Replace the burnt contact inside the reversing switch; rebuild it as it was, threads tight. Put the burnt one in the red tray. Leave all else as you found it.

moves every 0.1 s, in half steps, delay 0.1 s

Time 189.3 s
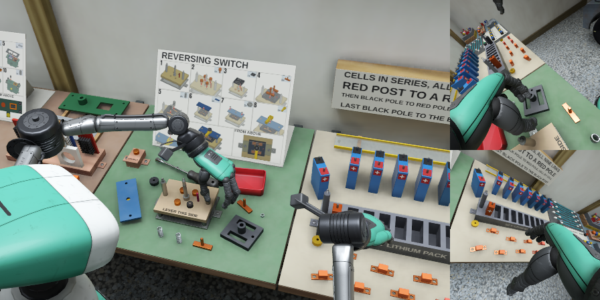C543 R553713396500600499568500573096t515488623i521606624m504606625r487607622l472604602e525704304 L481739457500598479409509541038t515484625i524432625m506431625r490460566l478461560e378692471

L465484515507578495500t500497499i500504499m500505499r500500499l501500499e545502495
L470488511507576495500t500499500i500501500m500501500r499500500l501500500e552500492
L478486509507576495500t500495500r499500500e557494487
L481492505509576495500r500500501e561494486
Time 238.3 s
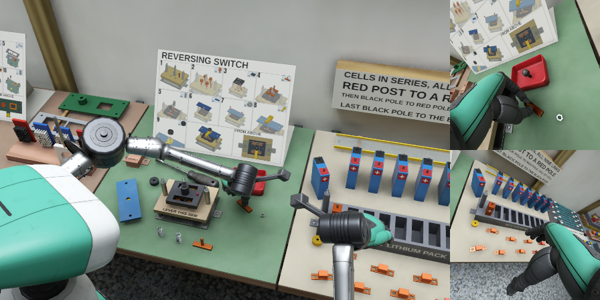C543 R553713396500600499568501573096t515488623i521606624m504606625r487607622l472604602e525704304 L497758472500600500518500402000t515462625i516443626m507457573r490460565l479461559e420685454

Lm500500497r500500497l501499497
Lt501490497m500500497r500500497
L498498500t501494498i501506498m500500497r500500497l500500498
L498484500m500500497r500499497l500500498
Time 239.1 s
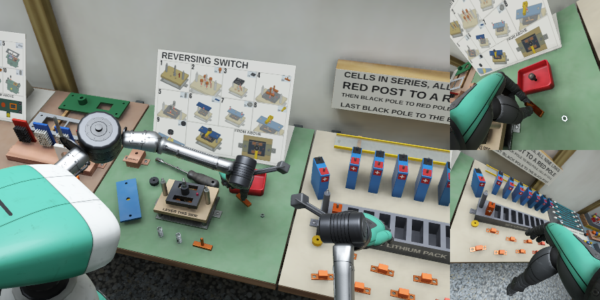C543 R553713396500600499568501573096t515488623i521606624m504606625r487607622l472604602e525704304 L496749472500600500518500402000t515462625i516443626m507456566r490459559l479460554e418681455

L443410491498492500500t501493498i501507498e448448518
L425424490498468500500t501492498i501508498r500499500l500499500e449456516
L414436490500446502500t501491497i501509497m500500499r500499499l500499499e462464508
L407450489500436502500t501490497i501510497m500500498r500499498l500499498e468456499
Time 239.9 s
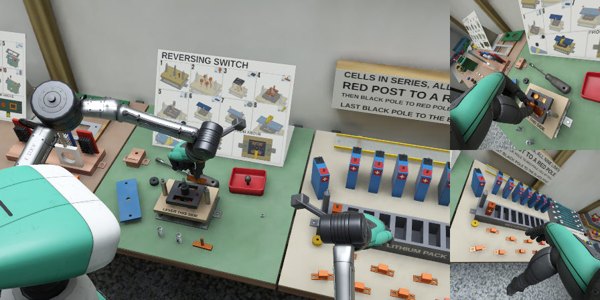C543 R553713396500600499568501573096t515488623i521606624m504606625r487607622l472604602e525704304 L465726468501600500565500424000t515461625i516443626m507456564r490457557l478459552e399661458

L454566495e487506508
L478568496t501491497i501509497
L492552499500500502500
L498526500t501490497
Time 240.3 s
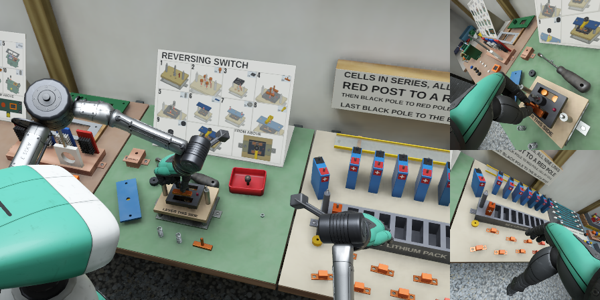C543 R553713396500600499568501573096t515488623i521606624m504606625r487607622l472604602e525704304 L457737467500600500571500429000t515461625i516443626m507455564r490457556l478459551e395661460

L498508500t501493498i501507498
Lt501495498i501506498m500501502r500501502l501500501
Lm500501503l501501502
Lr500501503l501501503
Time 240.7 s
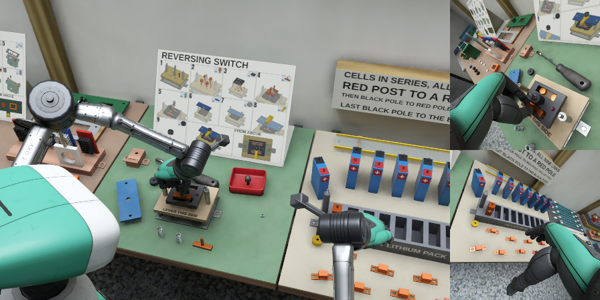C543 R553713396500600499568500573096t515488623i521606624m504606625r487607622l472604602e525704304 L456740467500600500571500429000t515462625i516443626m507455565r490458557l478459552e396662460

L502500498502500502500i501505498m500501502
L502500498505500505500
L501500496505502505500
L501500496506502503500
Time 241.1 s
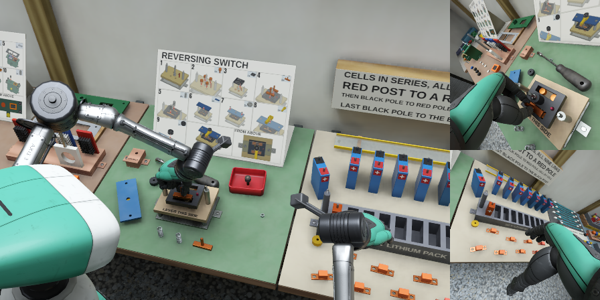C543 R553713396500600499568501573096t515488623i521606624m504606625r487607622l472604602e525704304 L457740467498600502571503429000t515462624i516443626m507456567r490458560l479460554e397662460

L501502496506502503500
L500504498
L500506500502500502500
L500508500
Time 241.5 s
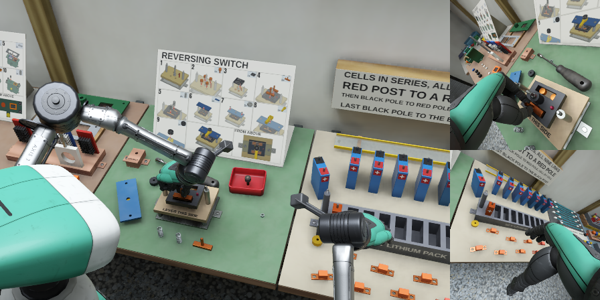C543 R553713396500600499568501573096t515488623i521606624m504606625r487607622l472604602e525704304 L457741467496600505570506429000t515462624i516443626m507456567r490458560l479460554e399662459

L498510500
L498510500
L498510500
L500510500
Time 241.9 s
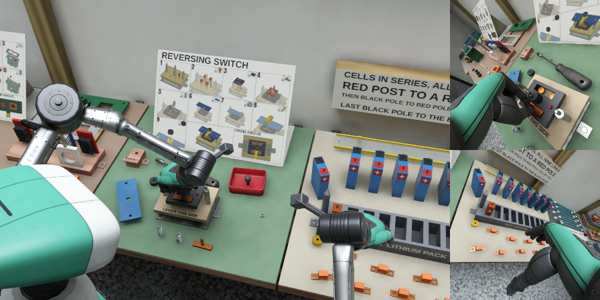C543 R553713396500600499568501573096t515488623i521606624m504606625r487607622l472604602e525704304 L457743467496600505570507429000t515462624i516443626m507456567r490458560l479460554e400663459

L500510500
L500508500
hold
L500502500
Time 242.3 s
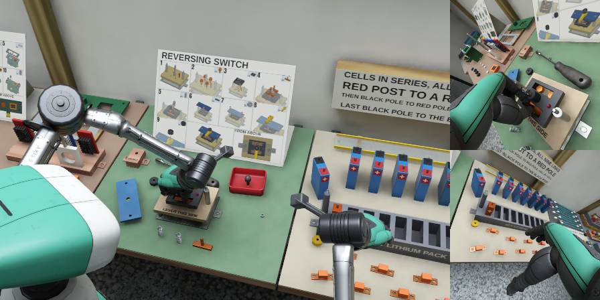C543 R553713396500600499568501573096t515488623i521606624m504606625r487607622l472604602e525704304 L457745467496600505570507429000t515462624i516443626m507456567r490458560l479460554e401665459

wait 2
Lt500496499i500504499m500500501
Lt500499500i500501500m500500501
L498498500t500501500i500499500m500500499
Lt500501500i500499500m500500499
Lt500502500i500498500
Lt500502500i500497500
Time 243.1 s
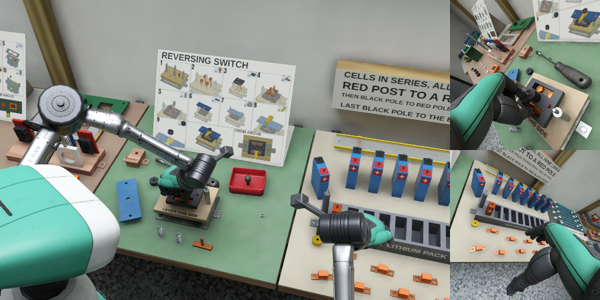C543 R553713396500600499568501573096t515488623i521606624m504606625r487607622l472604602e525704304 L457745467496600505570507429000t515463625i516442626m507456567r490458560l479460554e400665459

Lt500506500i499495500m500500501r500500501l500500501
Lm500500502r500501503l500501502
Lr500501504l501501503
Lm500500502r500502503l501501503
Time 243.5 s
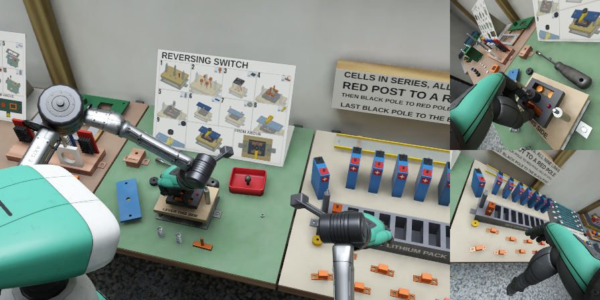C543 R553713396500600499568501573096t515488623i521606624m504606625r487607622l472604602e525704304 L457745467496600505570507429007t515469625i515437626m507456569r490459562l478461556e400665459

Lm499500502r500501503
Lm499500502r500500502l500500502
Lm500500502
Lm500500502
L500494500m500500502
L500478500m500500502
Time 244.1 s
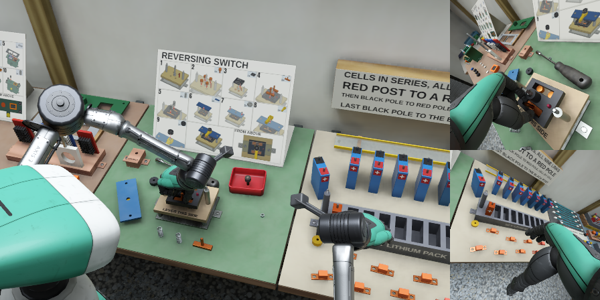C543 R553713396500600499568501573096t515488623i521606624m504606625r487607622l472604602e525704304 L457745467496600505570507429008t515469625i515436626m506457572r490460566l478461559e400665459

L503462496500502500500m500500502
L507456485500508500500e496472487
L512460476500520500500e496472487
L509476479498542502500e485478493
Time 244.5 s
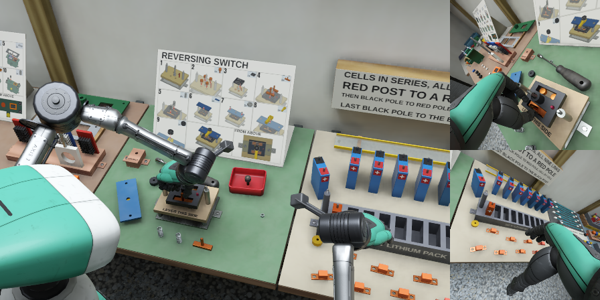C543 R553713397500600499568501573096t515488623i521606624m504606625r487607622l472604602e525704304 L457739466496600505568507427008t515469625i515436626m506457574r490460566l478461559e399661458

L506492487497564504500
L504504490497574504500
L506504487495576503500
L507508481496574501500e454494511
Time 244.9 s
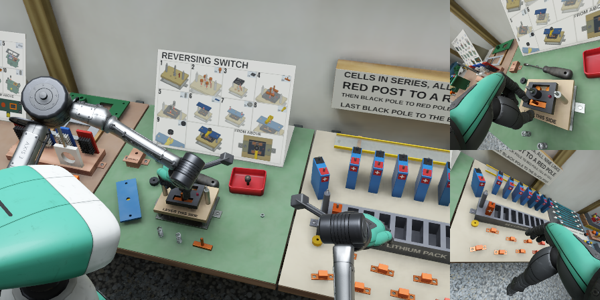C543 R553713396500600499568501573096t515488623i521606624m504606625r487607622l472604602e525704304 L459736462496600506535507406008t515469625i515436626m506457574r490460566l478461559e394658458

L510508477498574498500e450496510
L512510476498576498500e447502512
L512510476498576502500e447508514
L512508478497574504500e451512512
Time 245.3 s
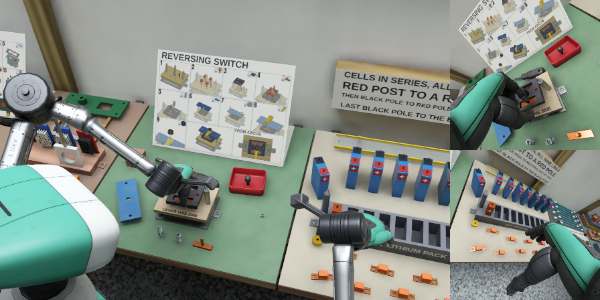C543 R553713396500600499568501573096t515488623i521606624m504606625r487607622l472604602e525704304 L461738458498600506481505402008t515469625i515436626m506457574r490460566l478461559e384658461

L510510477498574502500
L510510477496576499500e435544524
L510510477494576497500
L510510477496574499500
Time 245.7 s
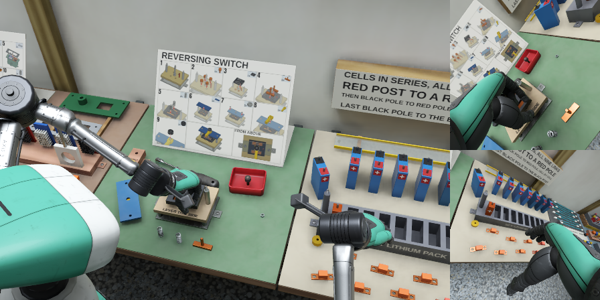C543 R553713396500600499568501573096t515488623i521606624m504606625r487607622l472604602e525704304 L463740454498600506439504421008t515469625i515436626m506457574r490460566l478461559e373662464

L512510478498574500500e457542513
L512510478498574500500e468540511
L512512478498574502500
L511510480496574501500
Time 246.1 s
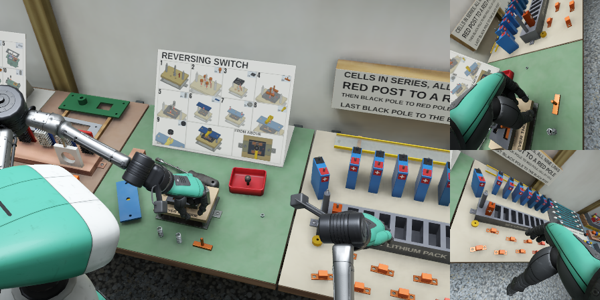C543 R553713396500600499568501573096t515488623i521606624m504606625r487607622l472604602e525704304 L466742449500600504405502470008t515469625i515436626m506457574r490460566l478461559e364671467

L511508482494574499500
L508506487496574499500
L506504491498572500500
L507514485500562500500
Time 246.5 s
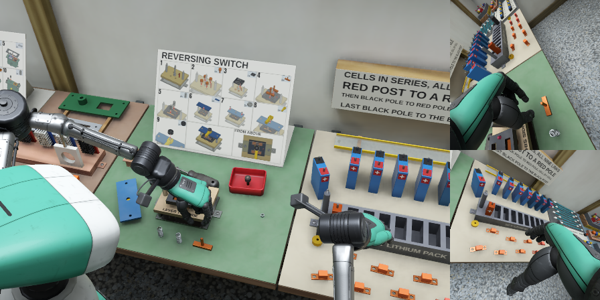C543 R553713396500600499568500573096t515488623i521606624m504606625r487607622l472604602e525704304 L468744445500600502401500516008t515469625i515436626m506457574r490460566l478461559e365675468

L509524479500548500500e535524508
L509536481498528500500e532518505
L506538491
L501526496498502502500
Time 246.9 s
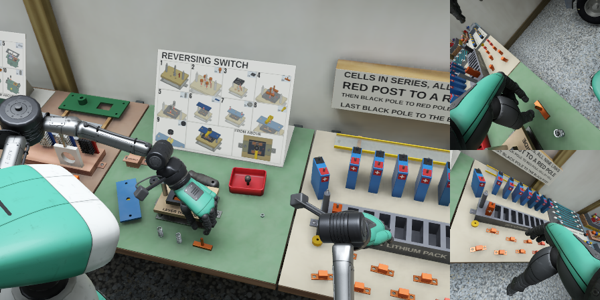C543 R553713396500600499568500573096t515488623i521606624m504606625r487607622l472604602e525703304 L470748441500600501416500555008t515469625i515436626m506457574r490460566l478461559e370681470

hold
L500500500500500500500
hold
L500502500
L500512500500498500500
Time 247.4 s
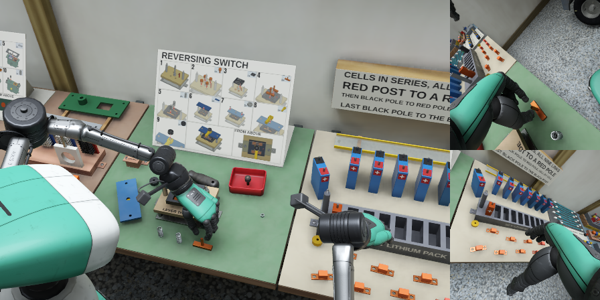C543 R553713396500600499568501573096t515488623i521606624m504606625r487607622l472604602e525704304 L470752441500600500417500555008t515469625i515436626m506457574r490460566l478461559e371682470

L500524500500496500500
L500530500
L500528500
L500518500
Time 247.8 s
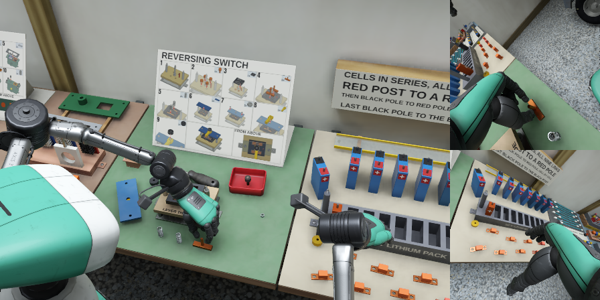C543 R553713396500600499568501573096t515488623i521606624m504606625r487607622l472604602e525704304 L470756441500600500416500554008t515469625i515436626m506457574r490460566l478461559e372684470

hold
hold
hold
Lt500494500i501507500
hold
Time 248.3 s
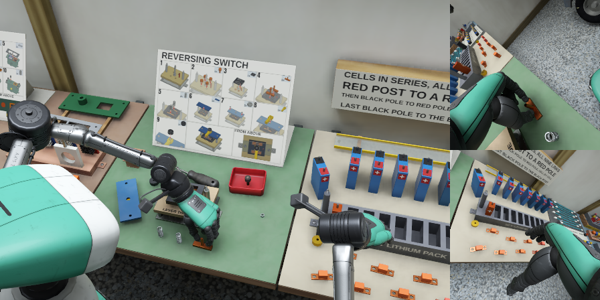C543 R553713396500600499568500573096t515488623i521606624m504606625r487607622l472604602e525704304 L470758441500600500416500554008t515469625i515436626m506457574r490460566l478461559e373685471

Lt500494500i501508500
Lt500495499i501508499
Lt500498499
Lt500495498i501507497m500500499
